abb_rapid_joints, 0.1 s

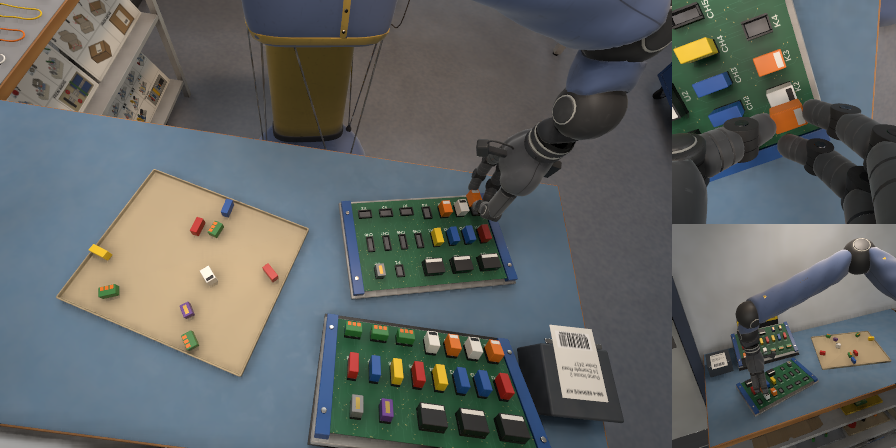R joints 115 -7 -111 85 -69 31 25, 686 264 95, -9 -2 -100, -92 38 7, 10, tips 0 -18 175, 15 24 179, -15 6 172. Torso joints 592. Camera 986 -111 657, -42 13 -90, 12 99 9
MoveAbsJ [115.0,-7.0,-110.5,85.2,-69.3,31.4,24.9], vmax, fine, tool0;
g_MoveTo 10.1;
Set_thumb [0.0,-17.9,175.0];
Set_index [15.2,23.7,178.7];
Set_middle [-15.2,5.7,172.4];
Set_torso [591.7];

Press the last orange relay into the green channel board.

MoveAbsJ [114.0,-9.1,-110.5,82.7,-69.1,31.2,24.8], vmax, fine, tool0;
g_MoveTo 0.0;
Set_thumb [0.0,-4.4,169.6];
Set_index [15.2,0.3,170.4];
Set_middle [-15.2,5.3,172.2];
